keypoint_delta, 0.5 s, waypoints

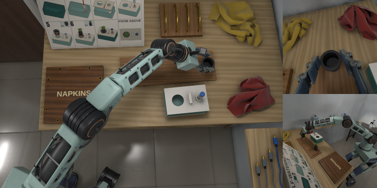R 270 1005 391, 70 71 11, 16 -1 -99, 55. Base. Camera 1105, 0 97 25, 100 0 0

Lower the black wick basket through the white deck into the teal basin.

R393411412501501496499501505 B500500500
